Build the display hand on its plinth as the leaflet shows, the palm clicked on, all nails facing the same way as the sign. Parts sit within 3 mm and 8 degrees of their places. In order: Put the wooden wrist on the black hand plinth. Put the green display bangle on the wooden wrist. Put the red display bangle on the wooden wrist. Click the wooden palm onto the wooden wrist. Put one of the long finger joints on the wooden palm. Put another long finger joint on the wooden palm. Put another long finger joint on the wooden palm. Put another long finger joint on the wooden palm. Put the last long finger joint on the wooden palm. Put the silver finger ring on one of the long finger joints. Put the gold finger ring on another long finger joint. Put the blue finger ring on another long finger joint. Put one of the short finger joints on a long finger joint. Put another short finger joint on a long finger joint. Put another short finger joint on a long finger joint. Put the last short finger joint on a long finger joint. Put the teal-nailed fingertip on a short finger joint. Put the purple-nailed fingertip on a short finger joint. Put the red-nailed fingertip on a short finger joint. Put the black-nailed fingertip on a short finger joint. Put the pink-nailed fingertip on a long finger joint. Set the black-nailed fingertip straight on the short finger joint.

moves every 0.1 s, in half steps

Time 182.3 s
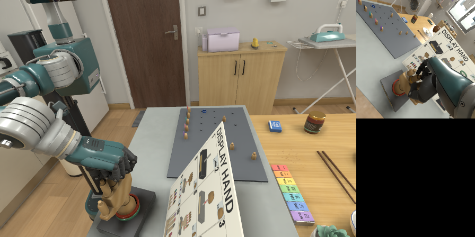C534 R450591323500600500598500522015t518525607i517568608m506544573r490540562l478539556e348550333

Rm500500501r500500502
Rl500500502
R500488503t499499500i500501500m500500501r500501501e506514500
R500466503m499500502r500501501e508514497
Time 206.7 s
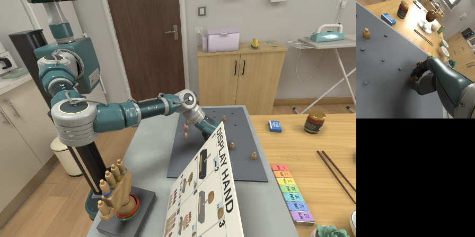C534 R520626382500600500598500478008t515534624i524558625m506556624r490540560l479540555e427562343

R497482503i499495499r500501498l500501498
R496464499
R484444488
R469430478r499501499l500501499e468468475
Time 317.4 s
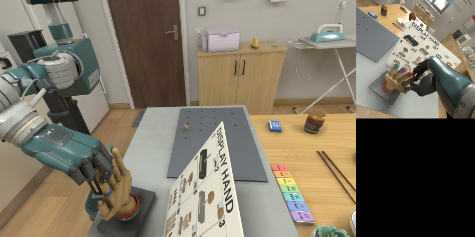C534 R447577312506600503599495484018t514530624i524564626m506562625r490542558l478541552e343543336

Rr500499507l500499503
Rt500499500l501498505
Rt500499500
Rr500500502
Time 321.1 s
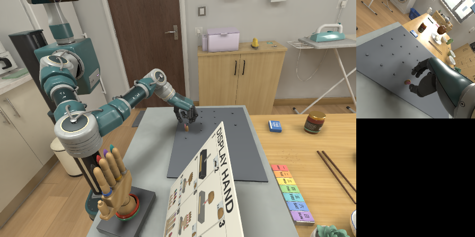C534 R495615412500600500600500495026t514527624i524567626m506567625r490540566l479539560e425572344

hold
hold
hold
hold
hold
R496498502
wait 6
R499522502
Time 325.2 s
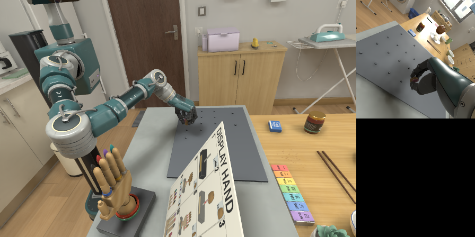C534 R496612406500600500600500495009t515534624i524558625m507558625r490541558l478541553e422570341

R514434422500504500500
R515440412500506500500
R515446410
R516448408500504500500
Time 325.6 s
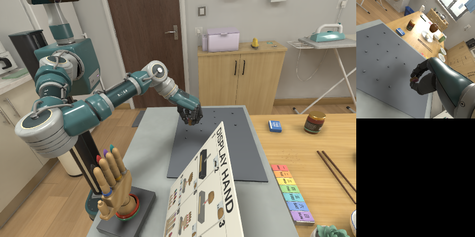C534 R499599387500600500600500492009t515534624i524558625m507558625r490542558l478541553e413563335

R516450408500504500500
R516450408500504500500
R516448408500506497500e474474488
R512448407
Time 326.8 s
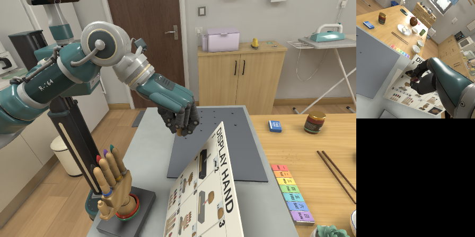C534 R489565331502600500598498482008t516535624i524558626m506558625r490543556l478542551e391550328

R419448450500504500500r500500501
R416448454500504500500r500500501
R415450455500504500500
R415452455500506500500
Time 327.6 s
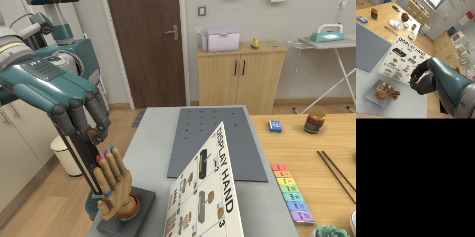C534 R452550310503600500597497476008t515535624i524558626m506558625r490543557l478542552e361544330

R438564468499504502500
R463590481500504500500
R481602491500504500500
R494602498500504500500
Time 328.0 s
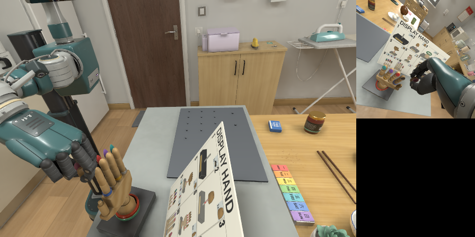C534 R445570306503600500596497473008t515535624i524558626m506558625r490543557l478542552e346546334

R499598502
R500580503t500507498i499495498m500497498r500500499e488512505
R500560503t500508497e495512503
R500532503t500507498
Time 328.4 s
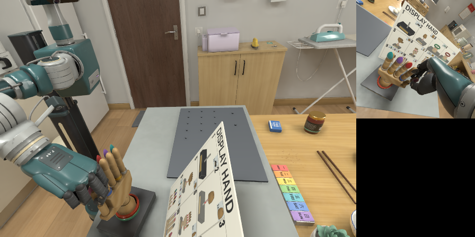C534 R445586306503600501596497472008t515535624i524557625m506558625r490543556l478542551e342548336

R500508503t500505498i500497499m500498499
Rt500505499
Rr500500501
hold
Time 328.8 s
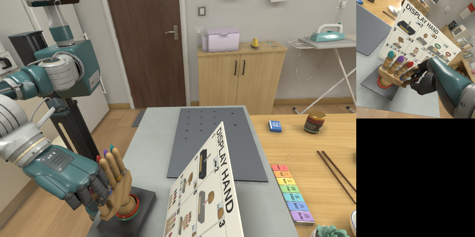C534 R445586306503600500596497472008t515534624i524557625m506558625r490542557l478542551e342548336

hold
R502500501
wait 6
R499502504
R499504507498498499500
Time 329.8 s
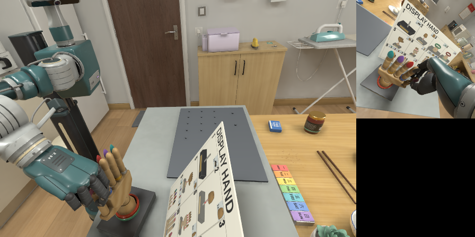C534 R445586306503600501596497472008t515534624i524557625m506558625r490542557l478542552e342548336

R499506507500496497500
R499506504
R500506500
R503504500
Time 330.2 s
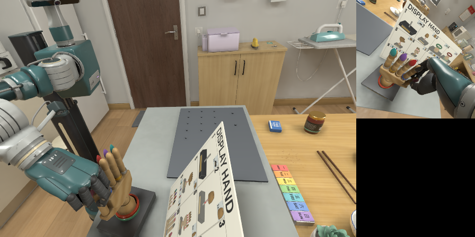C534 R445588307504600501596496474008t515534624i524557625m506558625r490542557l478542552e341549337

R502506501
R500506503
R500506503
hold
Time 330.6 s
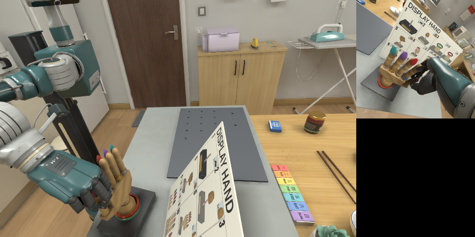C534 R445589306505600501596496474008t515534624i524557625m506558625r490542557l478542552e341549337

R500500503
hold
hold
R500500503
R500506503
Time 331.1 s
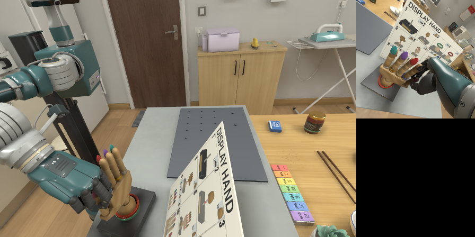C534 R445590307505600501596496474008t515534624i524557625m506558625r490542557l478542552e341549337

R500508503
hold
Rt501506498i499496499l501499501
hold
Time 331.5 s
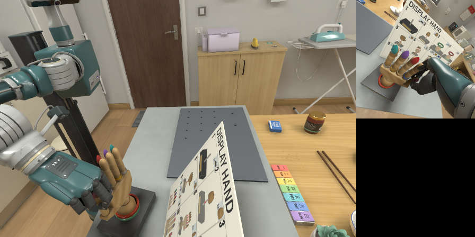C534 R445590307505600501596496474008t515535624i524557625m506558625r490542557l478542552e341549337

hold
Rt501504499i499498499m500499500
Rt500501500i500499500m500499500
Rt500499500i500501500m500501500l500501500
Rt500498500i500502500m500502500
Rt500498500i500503500m500503500
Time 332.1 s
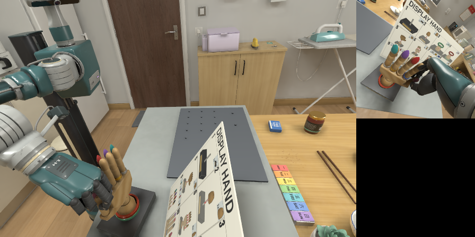C534 R445591307504600501596496474011t515533624i524558626m506559625r490542558l478542552e341549337

Rt500497500i500503500m500503500
Rt500496500i500506500m500504500r500500502l500499502
Rm500504500r500498504l500498503
Rr500500504l500500503
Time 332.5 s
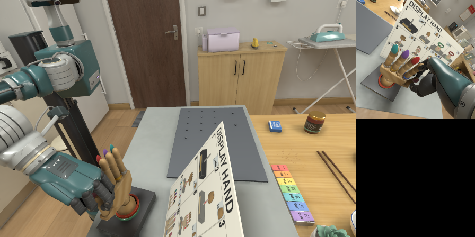C534 R445591307504600501596496474020t514529624i524564625m506564625r490541560l478540555e341549337

Rr500498506l501499504
Rl501499504
hold
hold
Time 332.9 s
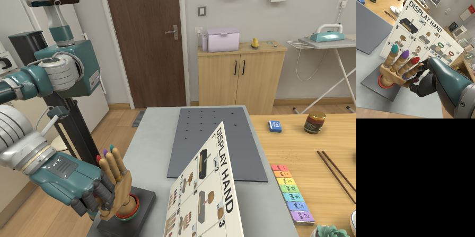C534 R445591307504600501596496474021t514529624i524565625m506565625r490540565l479539559e341549337

R499480502t501498500i500502500m500502500l500500501
R499456502
R500432503
R500416503
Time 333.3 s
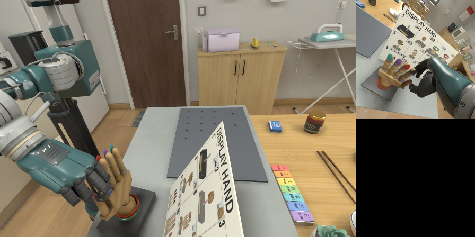C534 R445582306505600500596496474025t515527624i524567625m506567625r490540566l479539559e342548336

R496404502500504503500
R487408502499506504500e521492491
R469458499500508506500
R450516494500508506500
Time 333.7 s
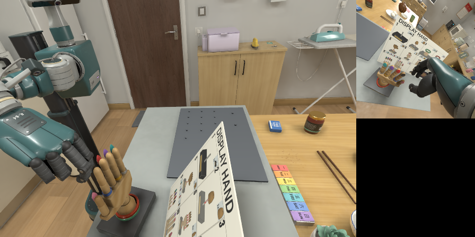C534 R440567306501600500595499469025t515527624i524567625m506567625r490540566l479539559e344546336

R448558492499506504500
R459576496
R471570496
R480552499
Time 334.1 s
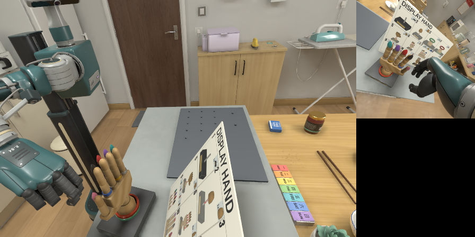C534 R432581304500600500595500468025t515527624i524567625m506567625r490540566l479539559e334548341

R489528501
hold
hold
R503500503
hold
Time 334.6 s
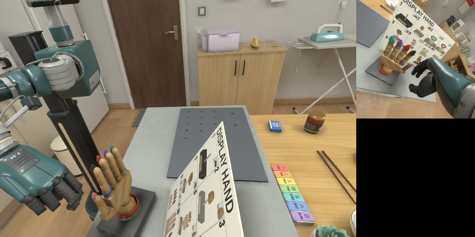C534 R431584304500600500595500468025t515527624i524567625m506567625r490540566l479539559e333548342

hold
hold
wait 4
R500480503t500501500i499498500
R503460503500502500500t500506499i499496499m500497499r500501499l500500499
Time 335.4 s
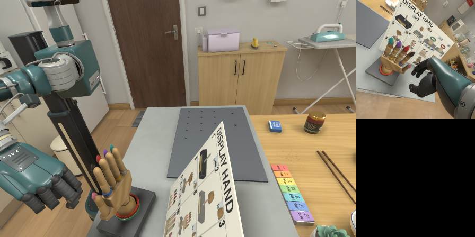C534 R431581304500600500595500468024t515527624i524566625m506567625r490540566l479539559e333548342

R506440505t500501500i500499500m501500500r500500501l501500500e516496490
R511426509500504500500i500501500m500500501r500500501
R527422518500506500500m500501501l500500501
R545430528500508500500
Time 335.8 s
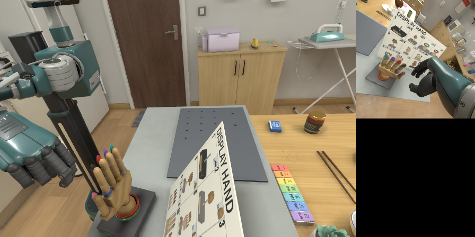C534 R435566307500600500593500464023t515528624i523566625m506567626r490540566l479539560e337545339

R561456537
R567484539
R549514529
R524530515
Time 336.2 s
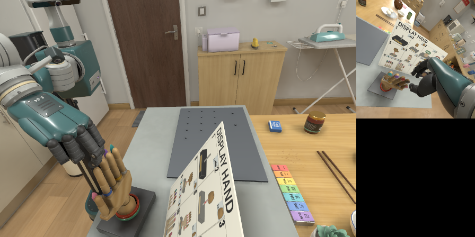C534 R446565313500600500593500463023t515528624i523566625m506567626r490540566l478539560e347542335

R505522507
R500506503
hold
hold
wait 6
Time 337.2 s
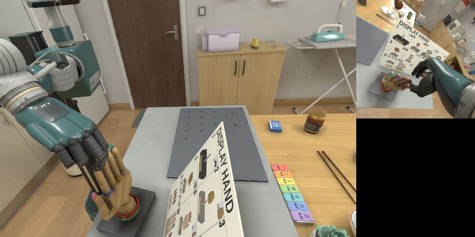C534 R447566313500600500593500463023t515528624i523566625m506567626r490540566l478539560e346543335

R497512503
R497522503
R499526502
R499526502
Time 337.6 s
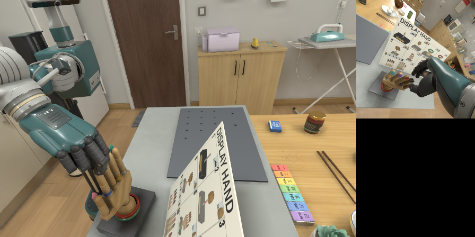C534 R446570313500600500593500463023t515528624i523566625m506567626r490540566l478539560e345543336

R500526503
R500522503
R500512503
hold
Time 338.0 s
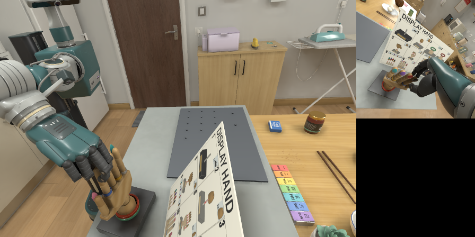C534 R446575313500600500593500463023t515528624i523566625m506567626r490540566l478539560e344543336

hold
R500500503500492500500
R500500503500484500500
R500500503500482500500
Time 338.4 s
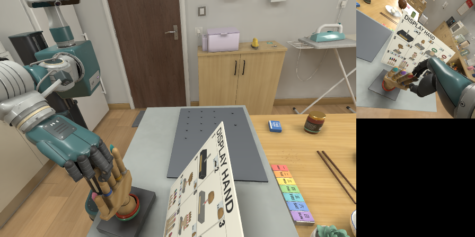C534 R446575313500600500595500468023t515528624i523566625m506567626r490540566l478539560e344543336

R500498500500482500500
R500498503500488500500
R500498503
hold
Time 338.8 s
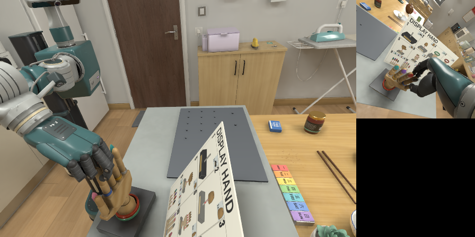C534 R446575313500600500597500477023t515528624i523566625m506567626r490540566l478539560e344544336

hold
Rt500501501i500497500m500497500
Rt500504501i500495500m500495500
Rt500504500m500495500
Rt500506500i500495500m500494500
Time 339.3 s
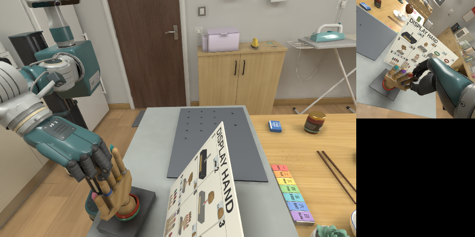C534 R446575313500600500597500476015t515531625i523561625m506562626r490540566l478539560e344544336

Rt500505500i500495500m500494500
Rt500505500i500495500
Rt500502499i500499499m500499499
Rt500507497i499498499m500498498r500500498l501500498
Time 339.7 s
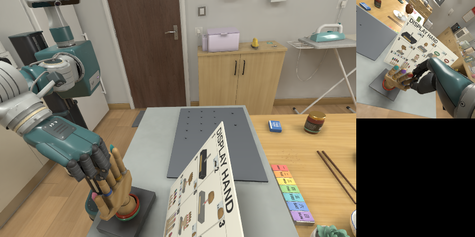C534 R446575313500600500597500476010t515533625i524559625m506559626r490540566l478539560e344544336

Rt501511496i499497498m500496497r500500497
Rt501510497l501500497
Ri499495499m500495498r500500497
Rt500508498i499495499r500500497l501500497
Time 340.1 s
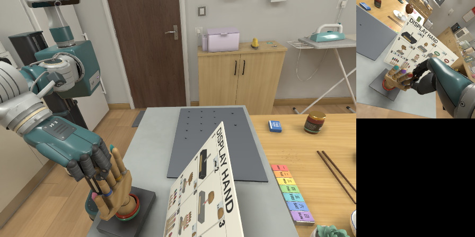C534 R446575313500600500597500476008t516535624i523559625m506559625r490540563l479539557e344544336

Rr500500497
Rr500500497l500500498
R500500503500502500500r500500497l500500498
R500500503500514500500
